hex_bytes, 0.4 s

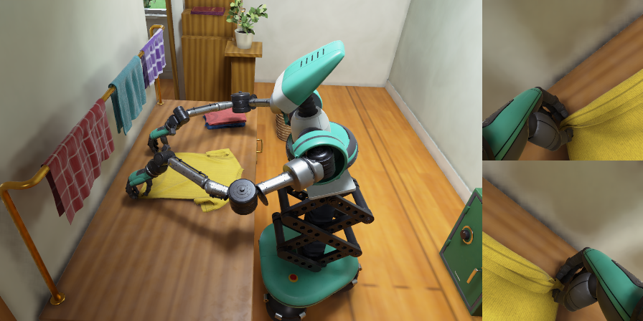R -363 917 1316, -8 100 1, -100 -8 5, 17, tips 15 28 124, 21 59 126, 4 62 125, -13 59 122, -28 63 109. L -376 918 1029, -7 100 0, 100 7 -6, 21, tips 15 -28 124, 21 -63 125, 4 -66 125, -13 -62 121, -28 -63 109. Base. Camera 1737, 1 59 81, 100 -2 0

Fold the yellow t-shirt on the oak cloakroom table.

807838803800800800FC58028488018017957F78007AF80180C79D7FE7FE7AD8008027BA80A800800800ECD8027B08018008558028008418018008528017FE853800800800800
